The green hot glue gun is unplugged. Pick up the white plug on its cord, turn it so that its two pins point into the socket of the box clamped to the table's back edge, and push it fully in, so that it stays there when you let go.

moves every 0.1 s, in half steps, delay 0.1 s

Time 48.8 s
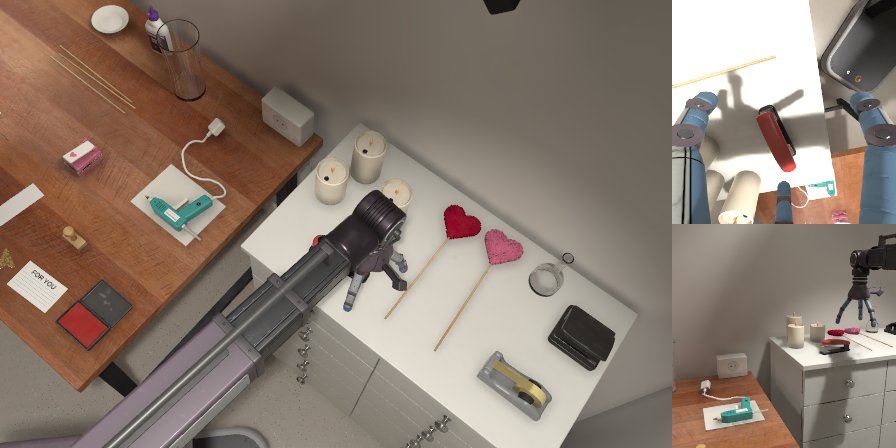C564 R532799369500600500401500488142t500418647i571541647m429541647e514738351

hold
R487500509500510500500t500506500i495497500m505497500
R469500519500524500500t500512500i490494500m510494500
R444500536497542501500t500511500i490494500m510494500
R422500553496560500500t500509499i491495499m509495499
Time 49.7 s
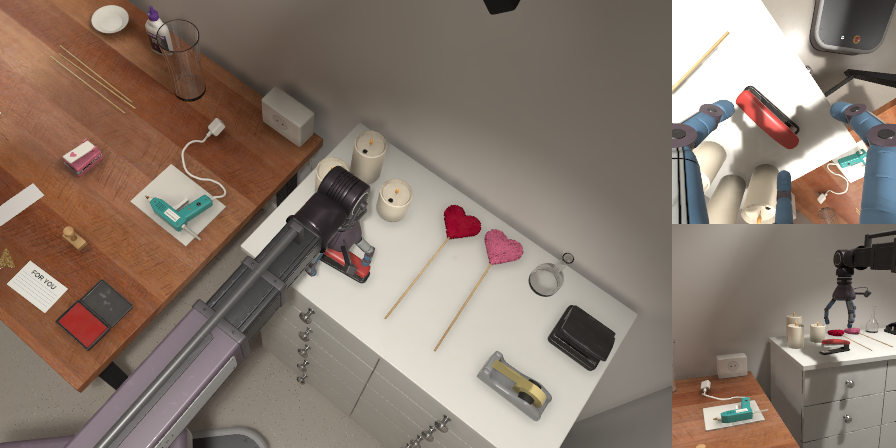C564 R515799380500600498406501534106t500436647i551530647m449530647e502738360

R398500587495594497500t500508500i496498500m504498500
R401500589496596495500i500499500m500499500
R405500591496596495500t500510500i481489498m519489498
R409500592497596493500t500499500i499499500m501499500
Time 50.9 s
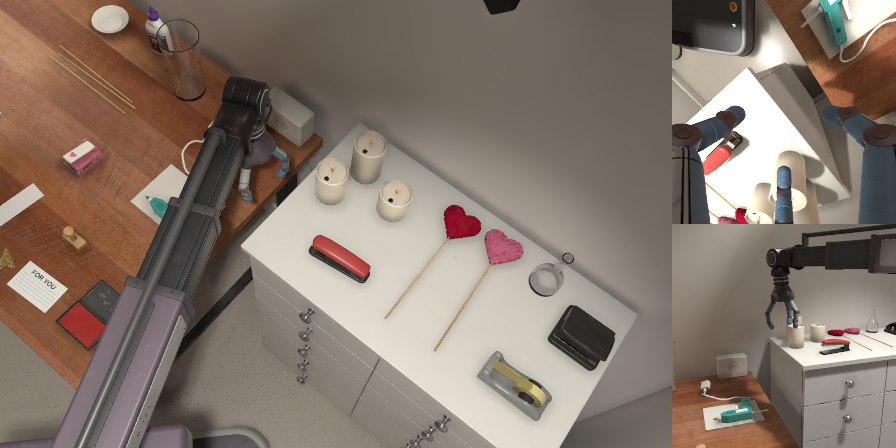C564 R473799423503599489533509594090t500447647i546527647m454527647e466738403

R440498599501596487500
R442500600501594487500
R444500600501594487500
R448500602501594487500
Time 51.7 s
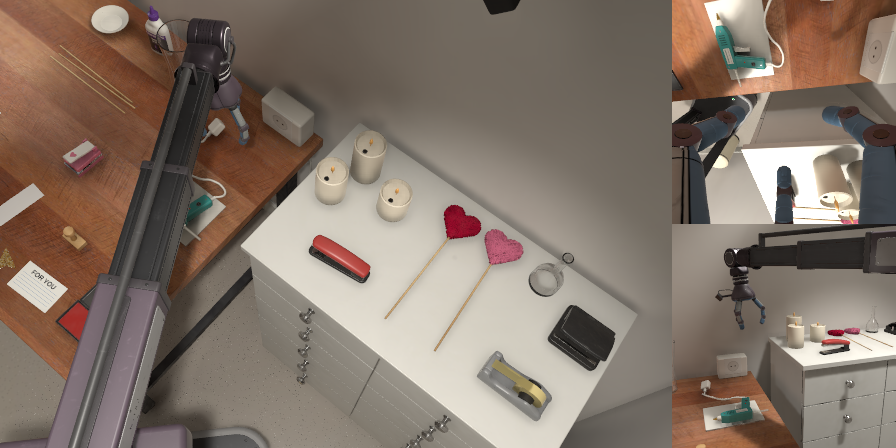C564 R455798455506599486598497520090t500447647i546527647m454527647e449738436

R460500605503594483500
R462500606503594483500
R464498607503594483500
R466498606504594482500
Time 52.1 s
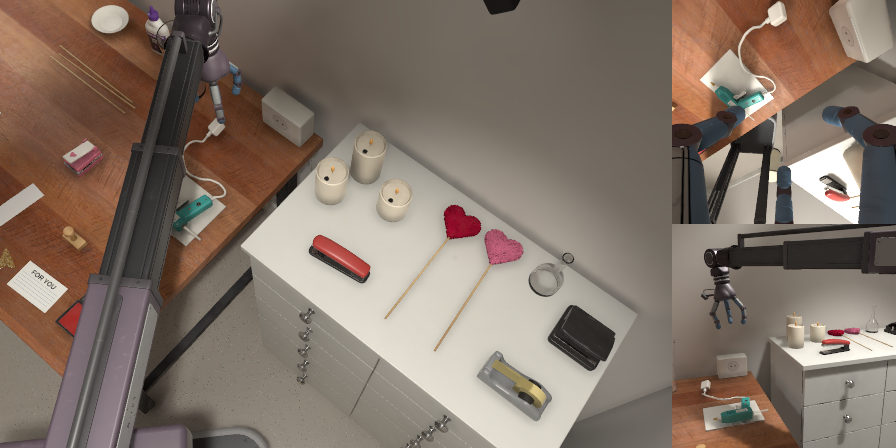C564 R449798471507598484594488469090t500447647i546527647m454527647e443738454

R468498603506590483500
R472498598506584483500
R478498583504572486500
R484498568505558489500
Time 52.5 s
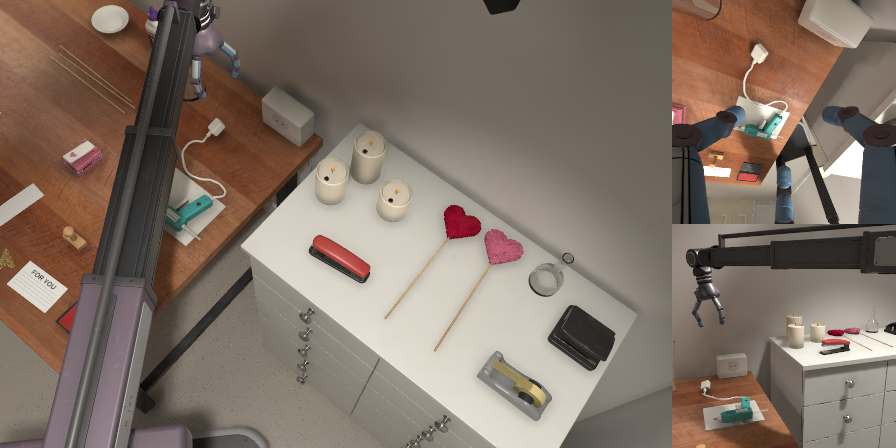C564 R444798487509598483567481428090t500447647i546527647m454527647e437738471

R488500545503540492500
R494500525
hold
hold
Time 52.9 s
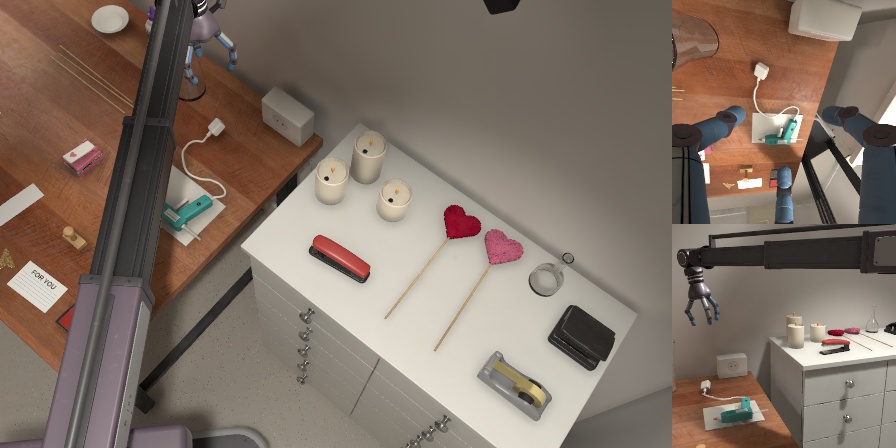C564 R442798495509598482549480415090t500447647i546527647m454527647e435738480

R500500500
hold
Rt500499500i490494500m510494500
Ri480488501m520488501
Ri481489501m519489501
Ri481489500m519489500
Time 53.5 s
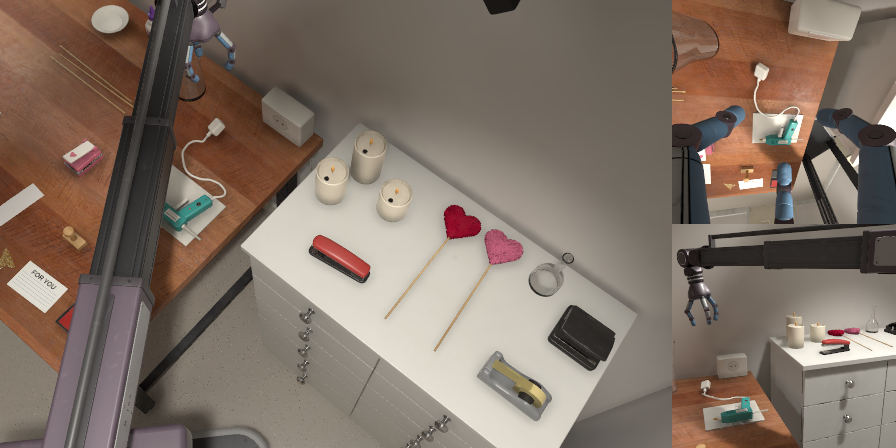C564 R442798495509598482549480415077t500446647i537521647m463521647e435738481

Ri488493499m512493499
hold
hold
hold
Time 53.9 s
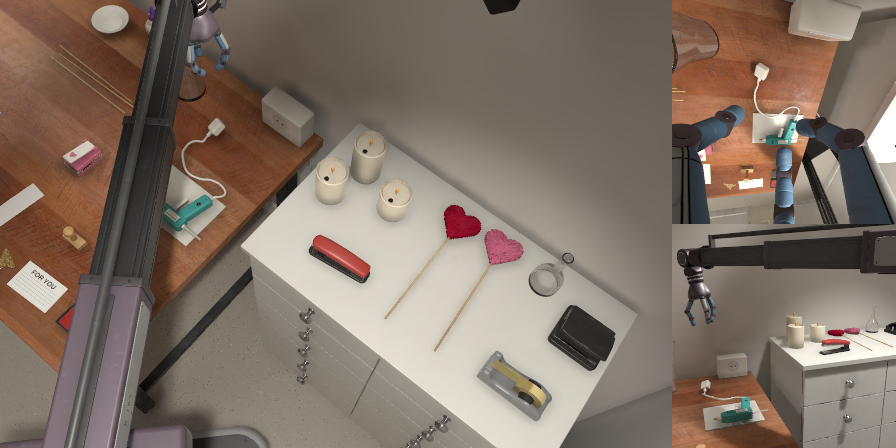C564 R442798495509598482549480415050t500446647i519511647m481511647e435738481

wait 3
R500506500e500506500
R500516500e500516500
R500530500e500530500
R500542500e500542500
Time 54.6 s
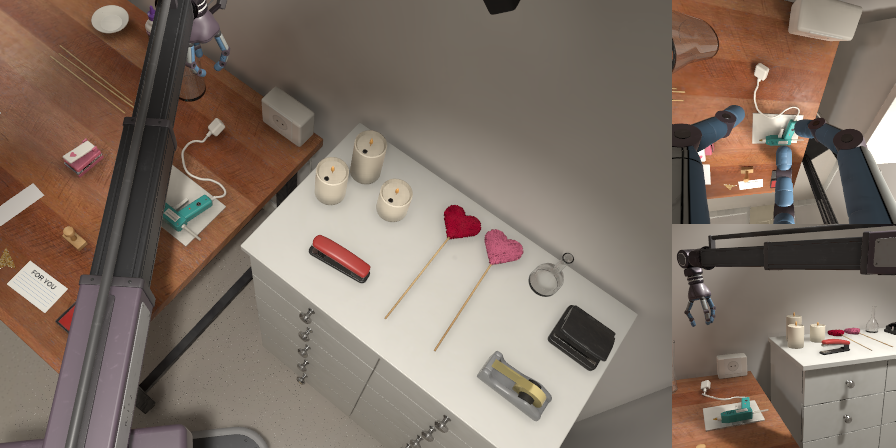C564 R442799495509598482549480415049t500446647i518511647m482511647e435738481

R500554500e501550498
R500566500e502558497
R500574500e503560495
R500576500e503562495
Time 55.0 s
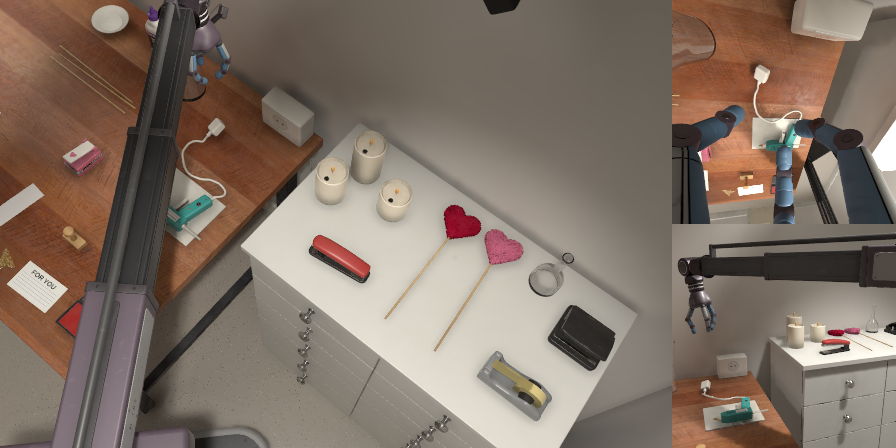C564 R442807495509598483549480415049t500446647i518511647m482511647e435746481

R500574500e502562497
R500576500e501562498
R500574500e501562498
R500574500e500562500
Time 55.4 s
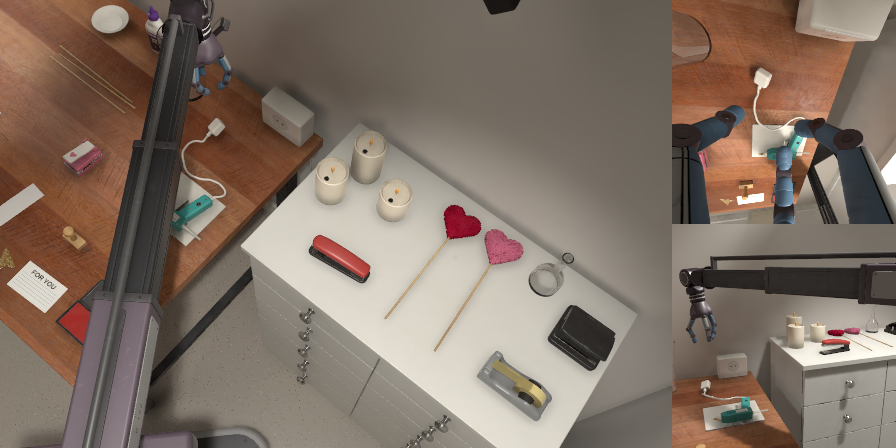C564 R442817495509598483549481415049t500446647i518511647m482511647e435756480

R500574500e500562500
R500572500e500562500
R500572500e500562500
R500574500e500562500
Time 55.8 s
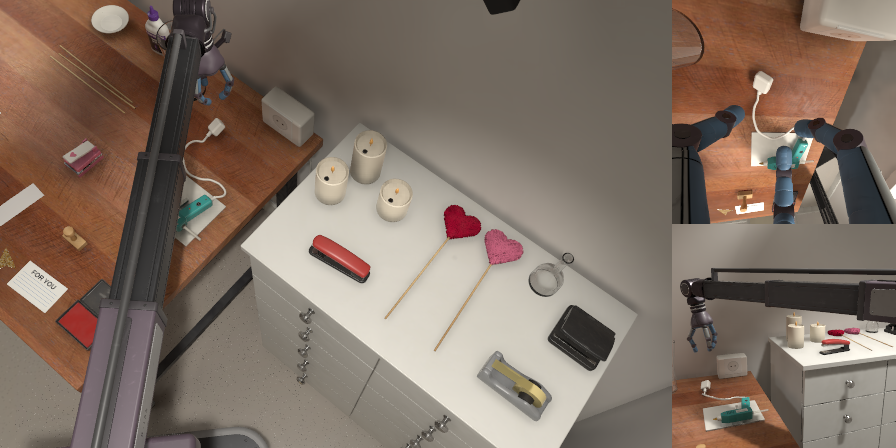C564 R442827495509598483549481415049t500446647i518511647m482511647e435766480

R500572500e500562500
R500572500e500562500
R500572500e500562500
R500572500e500562500
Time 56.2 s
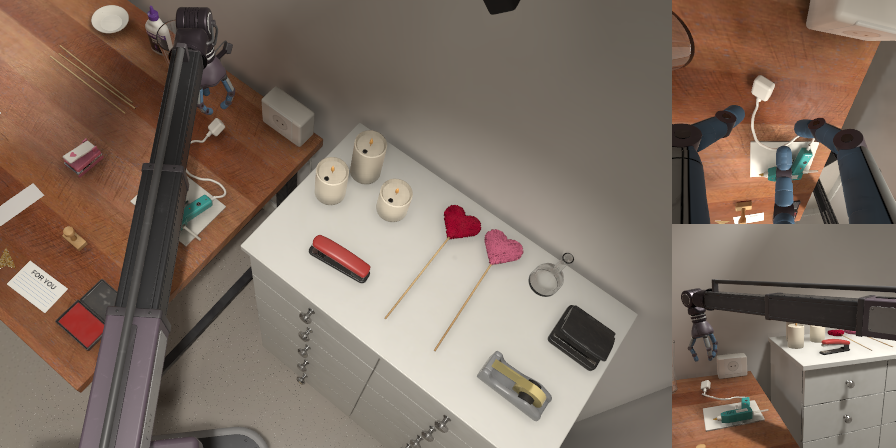C564 R442837495509598483549481415049t500446647i518511647m482511647e435776480

R500574500e500562500
R500574500e500562500
R500568500e500562500
R500560500e498562503
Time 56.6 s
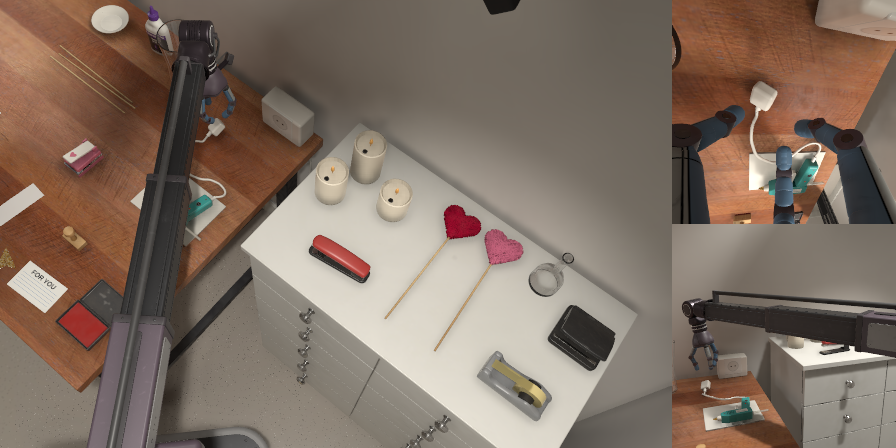C564 R442847495509598483549481415049t500446647i518511647m482511647e435786480

R500548500e498548503
R500530500e498530503
hold
R500502500
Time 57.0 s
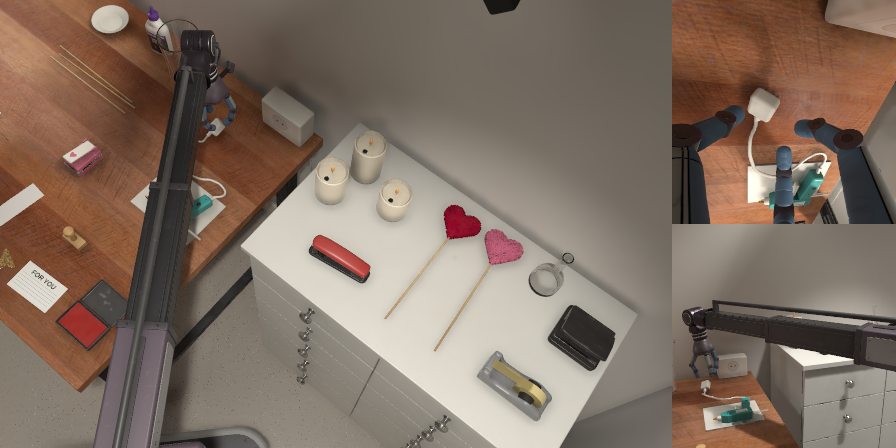C564 R442855495509598482549480415049t500446647i518511647m482511647e435794481

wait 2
R500504500
R500518500e500518500
R500538500e500536500
R500554500e501552498
R500562500e500560500
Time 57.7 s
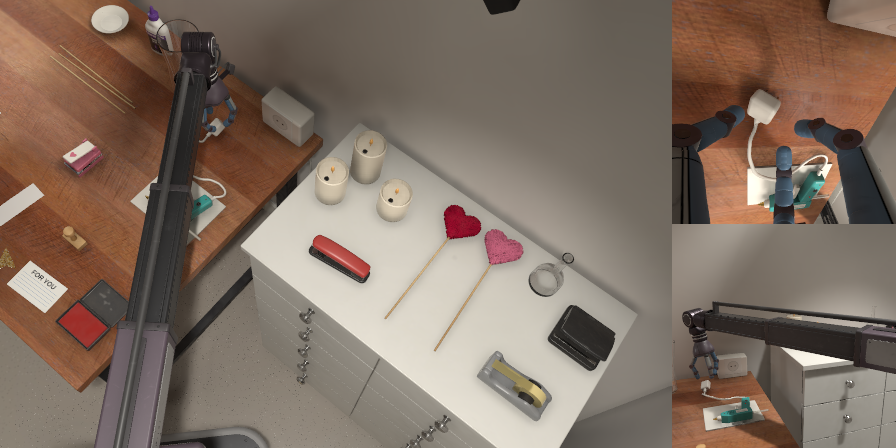C564 R442857495509598482549480415049t500446647i518511647m482511647e435797481

R500554500e500554500
R500538500e500538500
hold
hold
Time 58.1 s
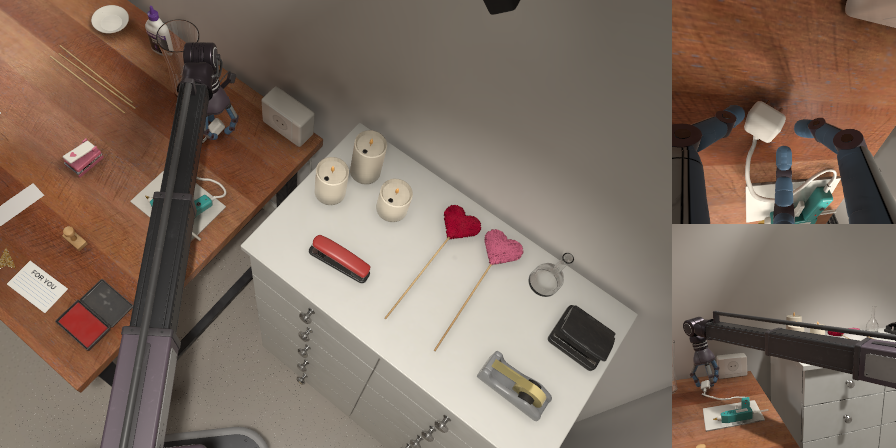C564 R442866495509598482549480415049t500446647i518511647m482511647e435805481

hold
R499498502t500501500i498499500m502499500
R496500502t500505500i495497500m505497500
R495500504
Rt500505500i495497500m505497500
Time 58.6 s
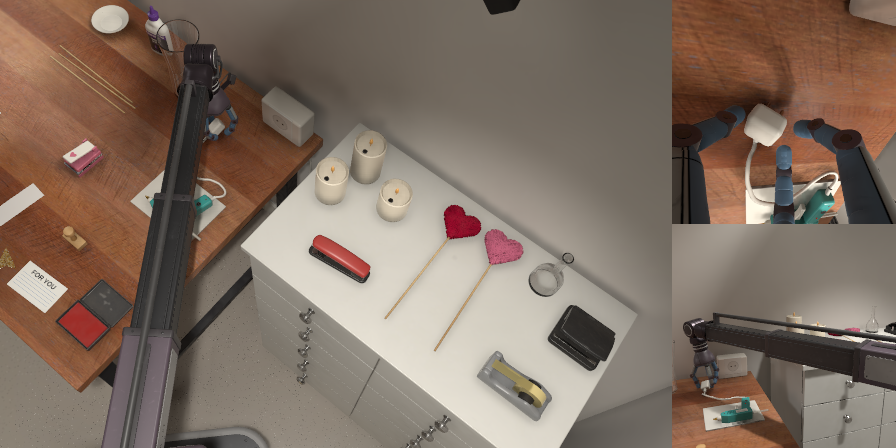C564 R442866495509598482549480415045t500447647i517510647m483510647e435806481

Rt500505500i495497500m505497500
Rt500505500i495497500m505497500
Rt500505500i495497500m505497500
Rt500505499i495497499m506497499
